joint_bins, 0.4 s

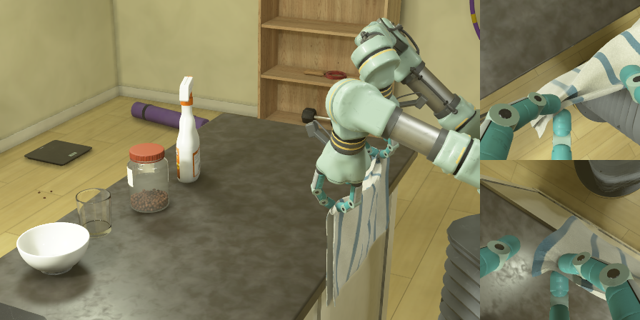R joints 139 28 -109 96 -100 147 141, 363 -187 227, -25 -24 -94, 68 64 -35, 29, tips 0 -50 147, 8 2 146, -8 4 146. L joints 119 8 -93 46 -93 124 -132, 561 10 227, -9 -36 -93, -68 -66 32, 42, tips 0 69 147, 8 -3 146, -8 -2 146. Torso joints 254. Camera 1129 1117 833, -30 -87 -39, -95 33 0

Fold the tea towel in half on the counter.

119 138 107 116 113 117 105 24 128 128 128 128 128 128 128 128 128 109 130 148 159 115 59 187 48 128 128 128 128 128 128 128 128 128 128
